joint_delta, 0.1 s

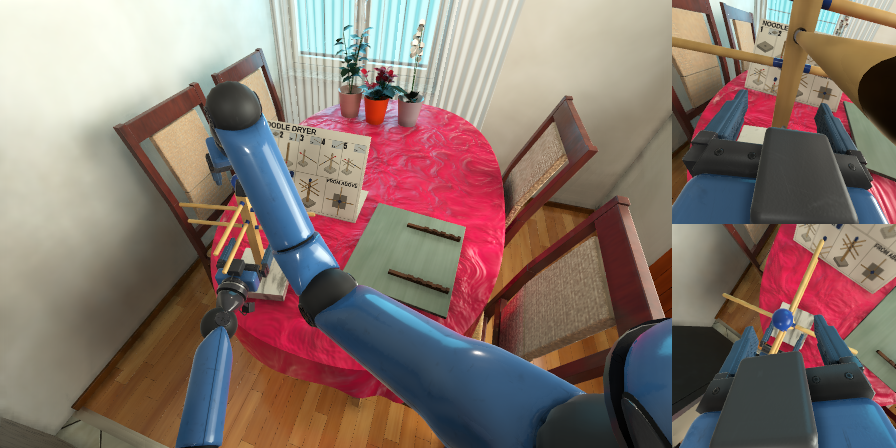R joints -26 57 88 -7 -111 9, 686 45 400, 54 13 -83, 21 -98 -2, 79. L joints -10 8 89 62 -13 -61, 688 62 166, 93 -36 1, -36 -93 0, 94. Torso joints 610. Base. Head -14 45. Camera 111 -20 782, 69 -18 -70, -25 -97 0

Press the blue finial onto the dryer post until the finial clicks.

R498446619497517500515 L513429586476482526500 B500500500
